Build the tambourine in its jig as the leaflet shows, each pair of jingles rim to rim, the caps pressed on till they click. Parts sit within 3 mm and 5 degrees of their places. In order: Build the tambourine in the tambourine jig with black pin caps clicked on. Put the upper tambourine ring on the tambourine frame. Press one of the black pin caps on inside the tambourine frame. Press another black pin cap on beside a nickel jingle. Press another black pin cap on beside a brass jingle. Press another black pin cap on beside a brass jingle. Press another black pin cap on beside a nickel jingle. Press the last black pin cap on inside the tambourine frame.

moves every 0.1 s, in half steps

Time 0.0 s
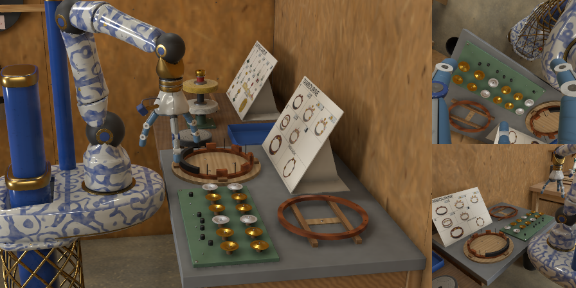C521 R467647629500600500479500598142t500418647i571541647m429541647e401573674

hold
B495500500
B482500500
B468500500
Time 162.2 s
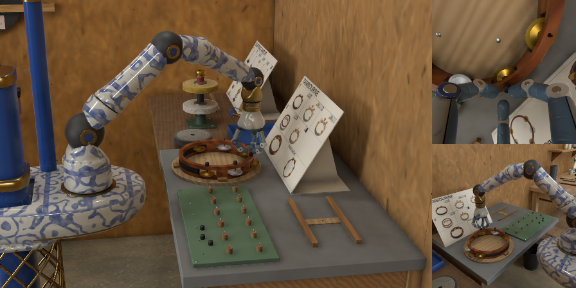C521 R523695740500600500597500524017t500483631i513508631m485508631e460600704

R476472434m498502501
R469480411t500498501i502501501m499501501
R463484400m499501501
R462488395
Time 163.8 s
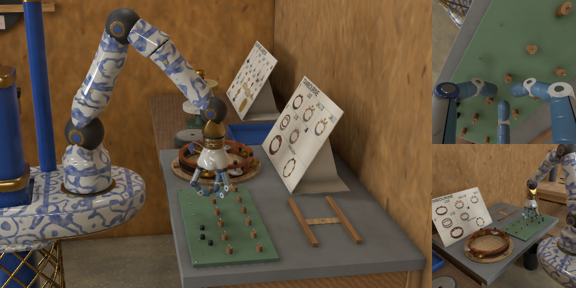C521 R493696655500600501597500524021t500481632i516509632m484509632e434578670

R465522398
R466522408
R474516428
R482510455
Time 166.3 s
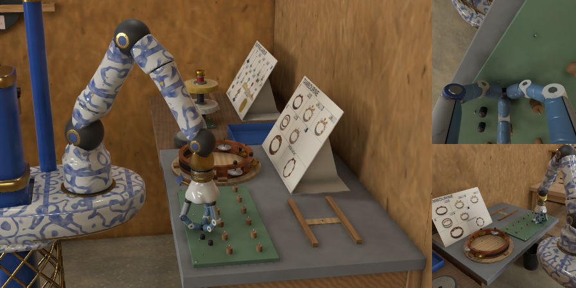C521 R486710636500600500597500524009t500488633i511506633m489506633e441584659

Rt500503497i494496495m506496495
Rt500505497
hold
R500496500
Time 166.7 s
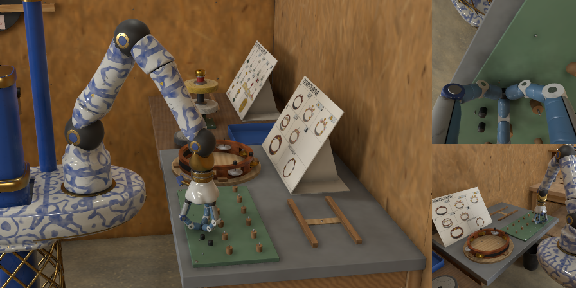C521 R486710636500600500597500524007t500488632i510506632m490506632e441584659

R500490500
R500478500
R500468500
R499458504
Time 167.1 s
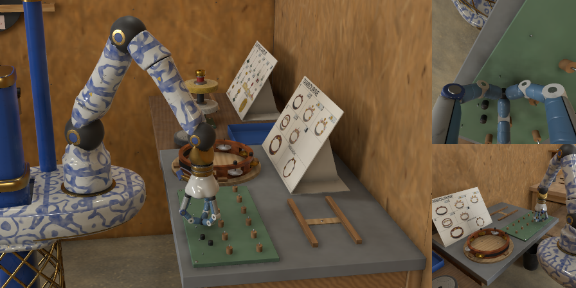C521 R486705636500600500597500524007t500488632i510506632m490506632e438582660

R503452511
R510454533
R516462558
R523472581
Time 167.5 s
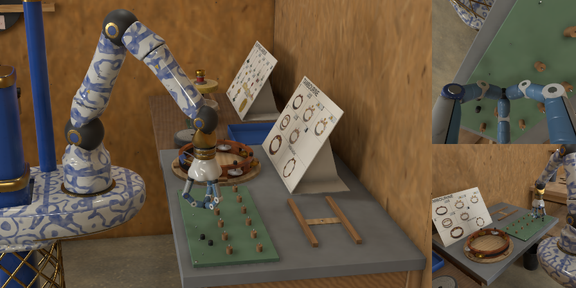C521 R488697642500600500597500524007t500488632i510506632m490506632e433578666

R527478594
R529480602
R527482603
R527484603
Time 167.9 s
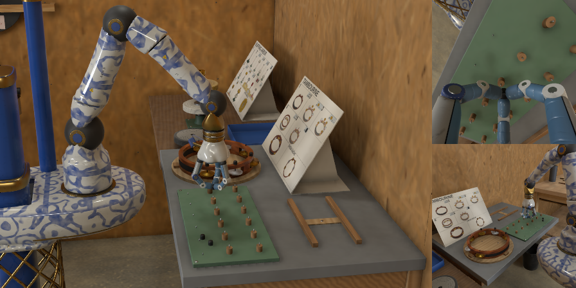C521 R493692663500600499597500524007t500488632i510506632m490506632e432577673

R526486601
R529488602
R530488604
R529490602
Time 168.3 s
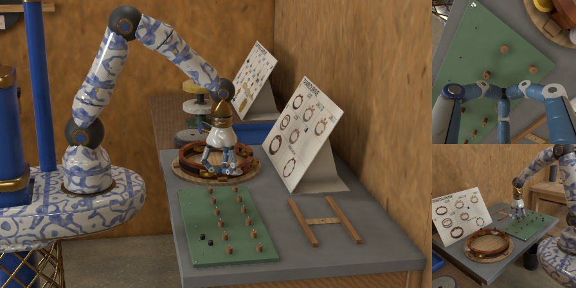C521 R500689687500600499597500524007t500488632i510506632m490506632e434578679

R528492604
R527494603
R527494603e531516526
R529496602
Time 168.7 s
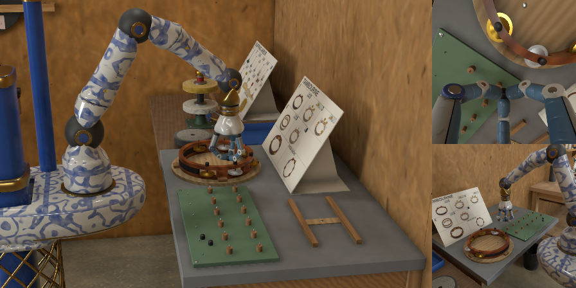C521 R505688706499600499597501524007t500488632i510506632m490506632e440581685

R529498602
R528500604
R528502604
R529504602
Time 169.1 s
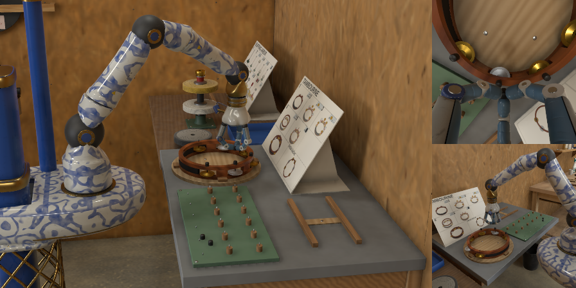C521 R511688731499600499597501524007t500488632i510506632m490506632e448587694

R529506602
R526508601
R526508601
R528508598
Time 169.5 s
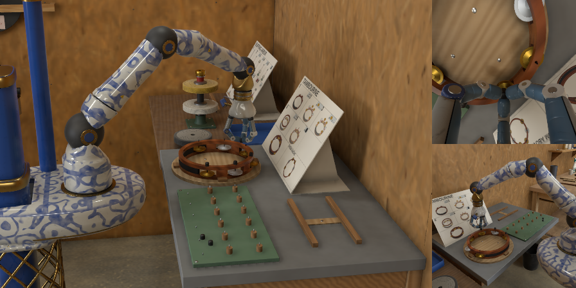C521 R517690752499600499597501524007t500488632i510506632m490506632e456597706

R525508591
R519508569
R511504545
R506502519
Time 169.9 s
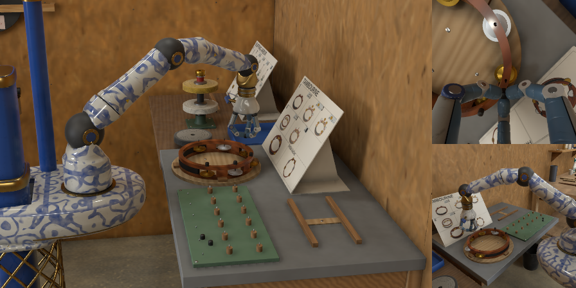C521 R520691765499600499597501524007t500488632i510506632m490506632e460607715

R502500506
hold
R500498500502500499500
R502500499
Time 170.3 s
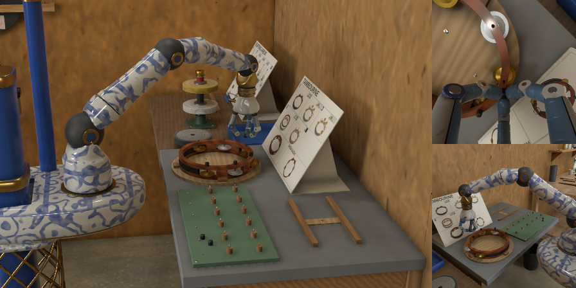C521 R521691766500600500597500524007t500488632i510506632m490506632e460607715

R501510498
R501520498
R501524498
R500522500
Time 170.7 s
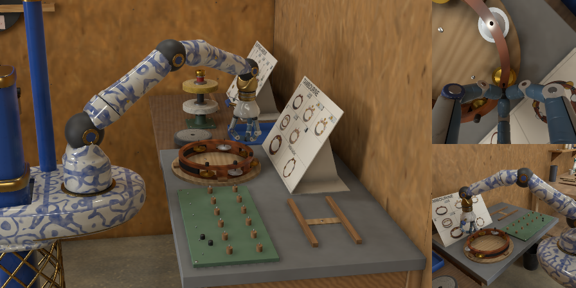C521 R521695765500600500597500524007t500488632i510506632m490506632e461608715

R500518500
R500516500
R500516500
R500514500i495496497m505497497
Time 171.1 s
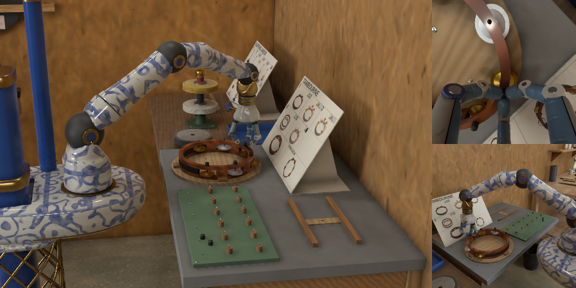C521 R521699765500600500597500524007t500488632i510506632m490506632e462610716

R500514500
R500514500
R500514500
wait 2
R500506500t500502499i498498499m502498499
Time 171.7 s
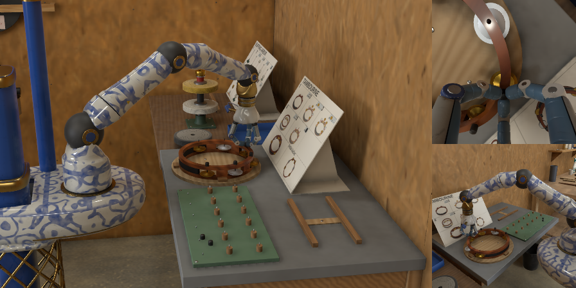C521 R521699765500600500597500524008t500488631i510505631m490506631e462610716

R500502500t500500501i499500500m501500500
R500500500t500499500i501500500m499500500
R500498500t500498500i502501500m499501500
R500492500t500498500i502501500m498501500
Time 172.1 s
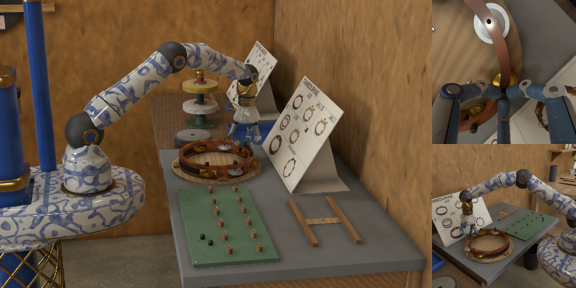C521 R521699765500600500597500524010t500486632i511506632m489506632e462610716

R499482496t500497500i503502500m498502500
R495472483500502500500t500497500i504502500m496502500
R491468465500506500500t500497500i503502500
R485472438500510500500i502502501m497502501
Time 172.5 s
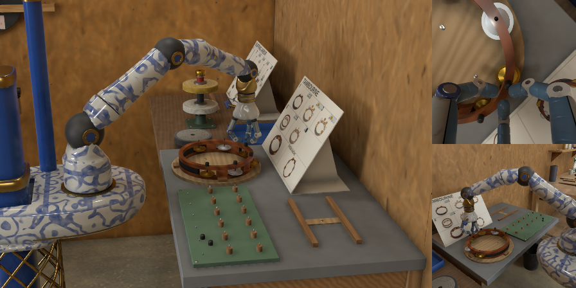C521 R520694762500600500598500522018t500483632i515508632m485508632e460606713

R478480415500512500500
R475486399500514500500t500499501i501501501
R474488393498516501500
R473490391499516502500
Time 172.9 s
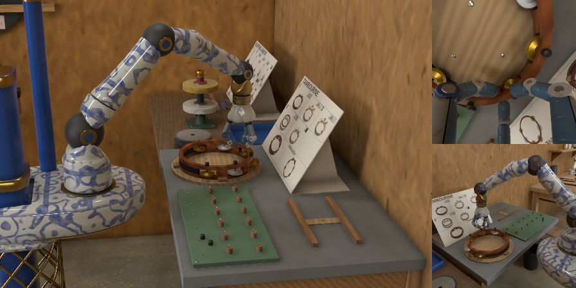C521 R515691742501600501599499512021t500481633i516509633m484509632e453593702

R473492391499516502500
R473496391499516502500
R474498393498516501500
R475500391498516501500
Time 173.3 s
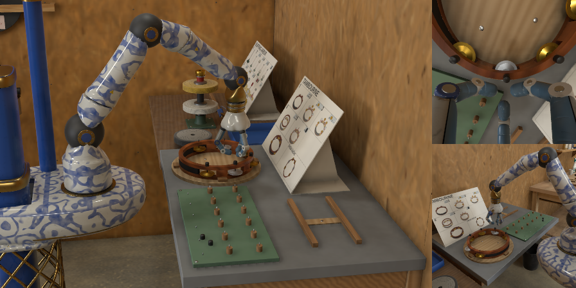C521 R510690722500600500600500502022t500481633i516509633m484509632e446585692

R473500391499516502500
R473500391499516502500
R473502391498516501500
R474504393500516500500
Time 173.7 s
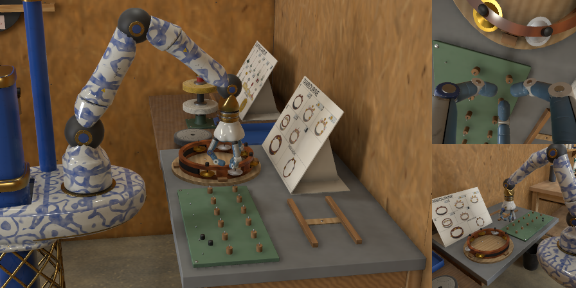C521 R504690696500600500599500489022t500481633i516509633m484509632e439580684

R473506391500516500500
R473508391499516502500
R473510391499516502500
R476510392498516501500
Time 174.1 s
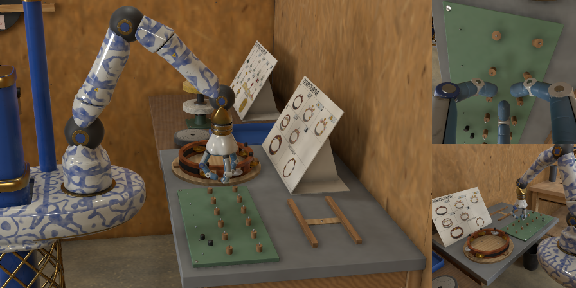C521 R499692674500600501597500477022t500481633i516509633m484509632e435578677

R474512393498516501500
R474514393498516501500
R474516393498516501500
R473518391498516501500
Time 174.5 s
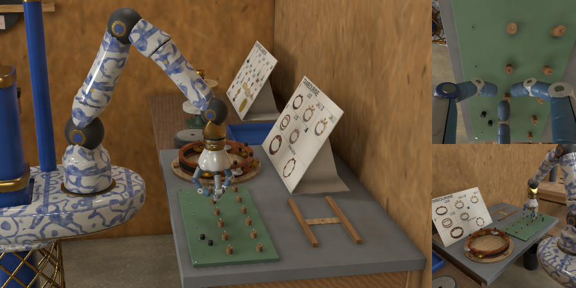C521 R493695651500600500594500466022t500481633i516509633m484509632e435579670

R474518393500516500500
R474518399500516500500
R475516405498514501500
R482514426498512501500
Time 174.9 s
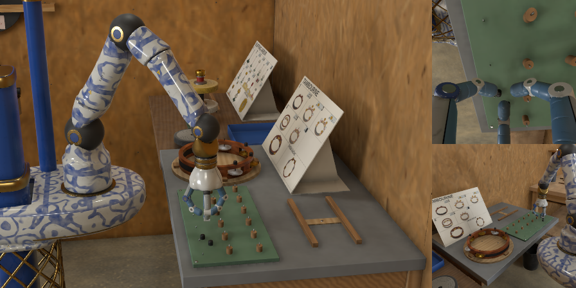C521 R488699629500600501590500456022t500481633i516509633m484509632e438581662

R488508454
R495504476498504501500
R498500492
hold
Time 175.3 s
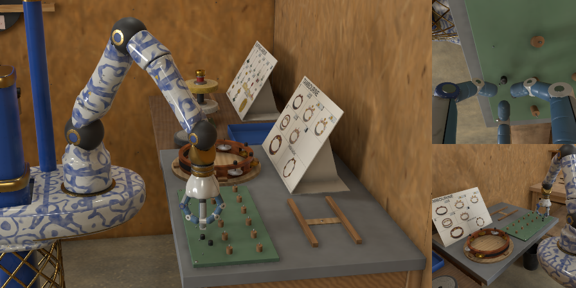C521 R486700623500600500588501453022t500481633i516509633m484509632e439583659

hold
R501516502
R501534502
R500540500
